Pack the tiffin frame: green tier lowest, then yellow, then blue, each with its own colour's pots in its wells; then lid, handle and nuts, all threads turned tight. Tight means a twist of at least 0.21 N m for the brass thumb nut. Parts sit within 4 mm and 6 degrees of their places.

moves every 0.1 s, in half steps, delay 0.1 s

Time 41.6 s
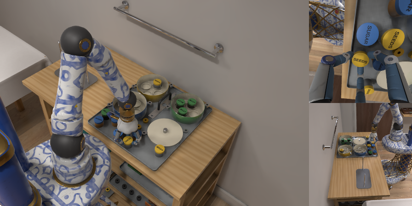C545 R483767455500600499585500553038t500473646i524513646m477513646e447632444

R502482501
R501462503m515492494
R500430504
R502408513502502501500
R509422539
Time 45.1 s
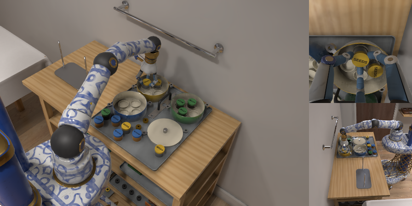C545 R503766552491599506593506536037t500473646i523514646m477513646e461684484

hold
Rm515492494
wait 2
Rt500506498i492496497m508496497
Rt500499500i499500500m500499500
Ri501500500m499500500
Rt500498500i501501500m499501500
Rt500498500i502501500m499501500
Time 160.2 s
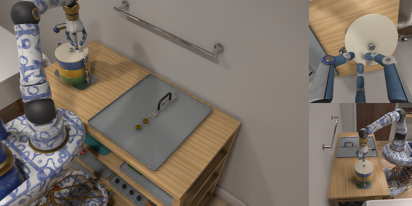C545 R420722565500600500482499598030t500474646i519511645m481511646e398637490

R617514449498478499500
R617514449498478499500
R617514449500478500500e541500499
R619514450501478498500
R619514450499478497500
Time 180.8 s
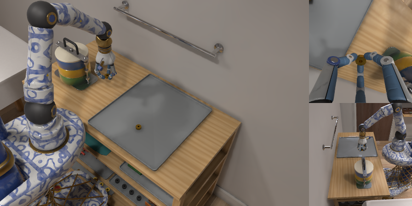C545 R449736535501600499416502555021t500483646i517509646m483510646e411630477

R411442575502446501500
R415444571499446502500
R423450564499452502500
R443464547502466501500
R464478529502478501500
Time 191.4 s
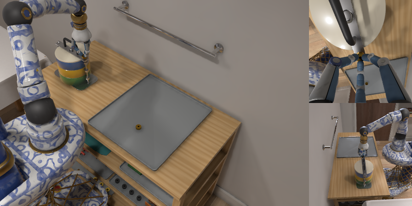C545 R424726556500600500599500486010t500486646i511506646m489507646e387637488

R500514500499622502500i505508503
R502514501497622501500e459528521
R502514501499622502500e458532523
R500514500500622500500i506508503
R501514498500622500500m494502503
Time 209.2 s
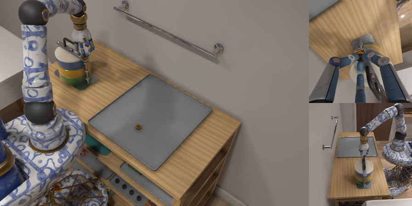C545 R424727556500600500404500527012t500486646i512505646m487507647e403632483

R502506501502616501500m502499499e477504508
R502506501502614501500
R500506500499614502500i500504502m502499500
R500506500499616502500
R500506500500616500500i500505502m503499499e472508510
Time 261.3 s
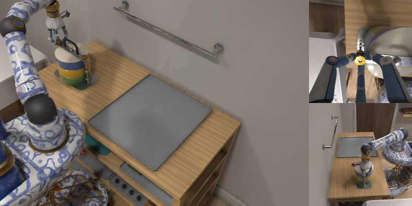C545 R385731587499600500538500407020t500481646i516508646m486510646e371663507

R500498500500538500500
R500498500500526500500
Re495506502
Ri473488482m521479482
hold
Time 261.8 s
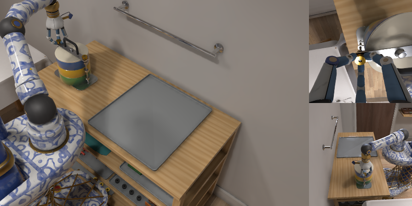C545 R385731587500600500520500402020t500481646i516508646m486510646e369665507

Rt500517491i477490487m519485487
Rt500507497i491496496m507493496
Rt500499500i501500500m500501500
Rt500499500i501500500m499501500
Rt500498500i501500500
Rt500498500i501501500m499501500
Rt500497500i502501500m498501500
Rt500499499i502501499m498501499
hold
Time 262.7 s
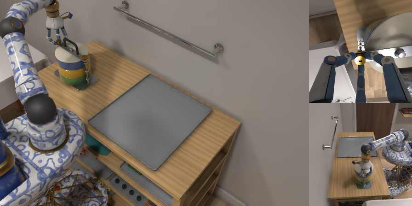C545 R385731587500600500520500402028t500477646i519510646m482512646e369664507

Rt500501500i502501500m498501500
R500500500500494500500t500499501i502502501m497500501
R500500500500456500500t500498501
R502498501500410500500
R502500501500386500500
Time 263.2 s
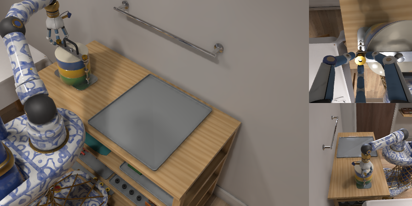C545 R385731587499600500551500414032t500476646i521512646m479512646e371663507

R502500501500382500500e513490500
R500500500500382500500
R502498501500386500500
R504500502500424500500
Rm505503499
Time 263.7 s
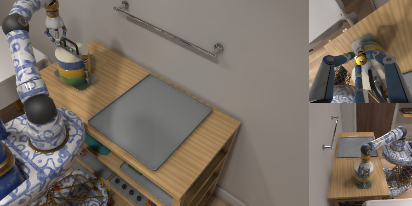C545 R385731587499600499600501494036t500475646i521512647m472507647e375660507

R505500503501496498500m507505499
Rm508506499
Rt500501500i498499500m510507499
Rt500504500i496498500m511505499
Rm510505500
Rt500504501i496497500m510504500
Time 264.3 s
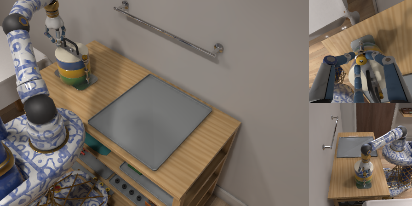C545 R385731587500600499600500496032t500478646i519511647m472506647e375660507

Rt500504501i499500500m511504500
Rt500505500i500500499m512504499
Rm513503499
Rt500504498i494496498m514503497
Rt500511495i484491493m523497491
Rt500518490i476487486m531493484
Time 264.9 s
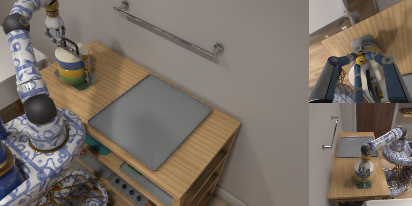C545 R385731587500600499600500496027t500482647i518510647m474504648e375660507

Ri477487487
R506498501502516501500t500516492i478487487m526499489
R506498501502532501500i480487488m520498491
R506498501500540500500
R507498499498542499500
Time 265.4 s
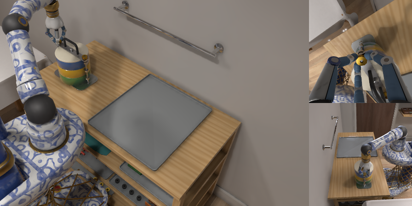C545 R385731587499600499598501479020t500484646i518508646m482502645e374660507

R507498499500542500500i478490488m519496491
R506498501500542500500
R507498499500542500500t500515493i476493489m518493491
R507498499500544500500t500514493i476495489m517491490e490510502
R505498498500544500500i476498489m516490490
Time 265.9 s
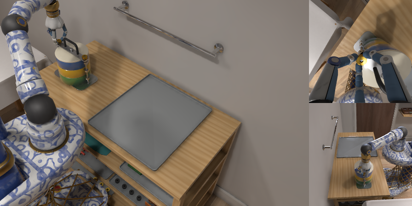C545 R385731587499600500584501445019t500484646i519503646m483505645e373662507

R505500498498542499500t501513494i476500490m515489491
R505500498498542499500t501512494i476503490m513488491
R506498497500542500500i475505491m512487492
R506498497500534500500t501511495m512489492
R505500496500524500500t501511495i478503491
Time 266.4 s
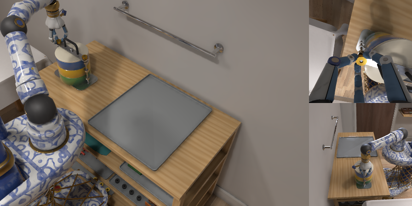C545 R385731588499600500561501421019t500485646i518505646m481501645e372663508

R505498496498518499500t501510495i478504491m513493493
R503498495498518499500t501510495m513494493
R504498493500518500500
R504498493500516500500
R504498493498516499500t501510495m512492493
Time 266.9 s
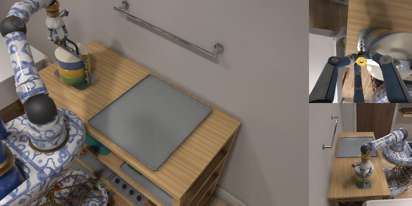C545 R385731588499600500550501413019t500485646i518505646m481501645e371663507

R501498498500496500500
hold
Rt501509496
Rt501509496
Rt501509496
R501498498500500500500t501509496
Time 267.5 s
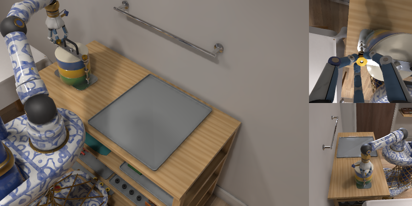C545 R385731588499600501553501415019t500486646i517506646m481500645e371663508

Rt501509496
Rt502508496
Rt502508496m514492492
Rt501507496i482498492m512493493
Rt501503498i492499497m506497497
Rt500499500i500501500m500501500
Ri501501500m499502500
Rt500498500i501502500m499502500
Rt500498500i501502500m498502500
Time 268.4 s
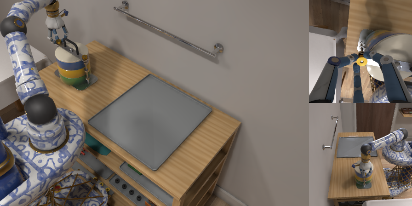C545 R385731588499600501554501416022t500484646i519507646m479500645e371663508

Rt500496500i502503500m497503501
Rt500489501i506507500m494509502
R500500500m497510502
Ri503504500m499509501
hold
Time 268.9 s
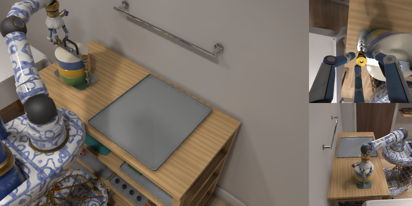C545 R385731588499600501553501415038t500474647i525513646m475509646e371663508

Rm501503500
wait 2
Rm500501500
R501492498500502500500
R501484494498504499500
R501478494
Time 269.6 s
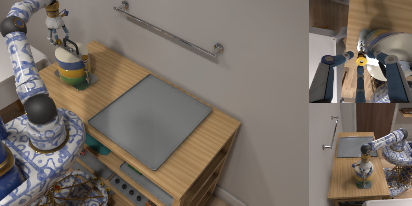C545 R385730588499600500552501415040t500472647i525514647m476514647e372663507

R502478496
R504486497498500499500
R501494498
hold
hold
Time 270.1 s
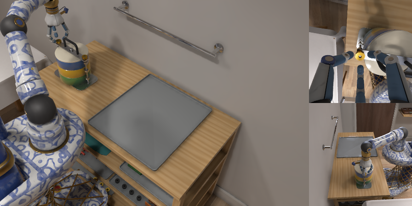C545 R385726587500600499551499414040t500472647i525514647m476514647e372662507

hold
R500502500500492500500t500503500i497499500m502499500
R500504500500480500500t500505498i495497498m505497498
R500504500500472500500t500502500i498499500m502499500
R500504500500466500500t500503499i496498499m504498499
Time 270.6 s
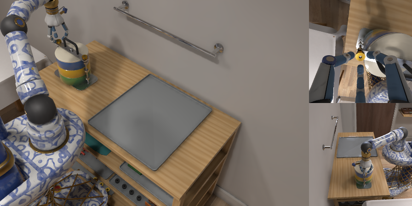C545 R385727587500600499562499421033t500476646i521512646m479512646e373662507

R501506498500464500500t500507498i491495497m509495497
R501506498500464500500t500501500i499499500m501499500
R500504500500464500500t500497501i503502501m497502501
R500504500500464500500
R502506501500464500500
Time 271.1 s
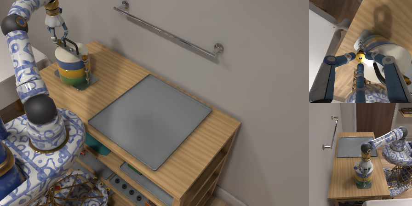C545 R385728587500600499584499446031t500476646i520512646m480512646e374661507

R500506500500464500500i501501501
R500506500500464500500
R500506500500464500500
R500506500500464500500e496502498
R500506500500464500500
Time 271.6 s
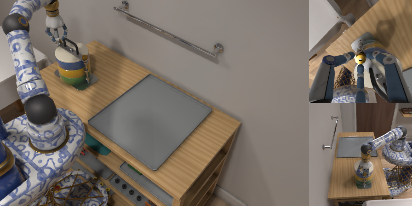C545 R385730587500600499597499478034t500475646i522513647m479513646e374661507

R500504500500468500500
R501502498500476500500
R501502498500488500500
hold
hold
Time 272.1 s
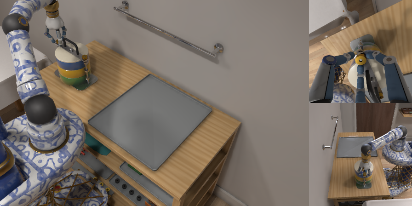C545 R385731587500600499600499495034t500475646i522513647m479512646e375660507

R500500500
Rm499500501
Rt500504500i495497500m504498501
Rm507496501
Rt500504500i495497500m504498500
Rt500504501i499499500m505497500
Rt500504500
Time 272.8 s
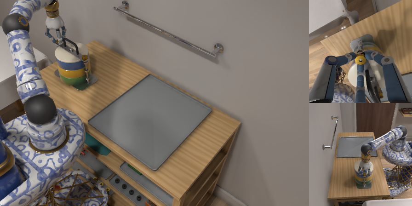C545 R385731587501600499600499495025t500480647i519511647m484510647e375660507

Rt500508496i487492493m512493494
Rt500517491i475486485m522487486
Rt500519489i472484482m525485483
R500500500502508501500t500513493i481488489m517490490
R500500500502524501500t500512494i484488491m516491491
R500500500500534500500
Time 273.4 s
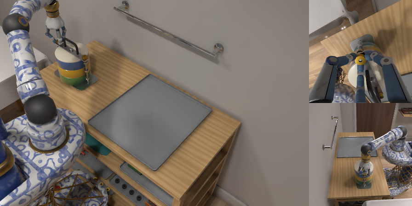C545 R386731587500600499600500491020t500481646i516510646m486509646e375660507

R498500499500538500500t500514493i481489489m516489490
R499500502500540500500t500516492i477489487m518486488
R499500502500540500500t500518490i474489484m519484486
R500500500500540500500t500520489i471489482m521481484
R500500500500542500500i470490482m519479483
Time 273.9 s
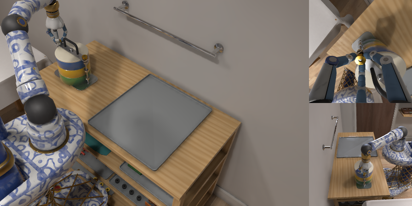C545 R385731586500600499590499457021t500481645i519506646m489512645e373661507

R502498501500536500500t500520489i468491481m518477483
R500500500500500500500i467494481m516475484
hold
Ri466496481m514473484
hold
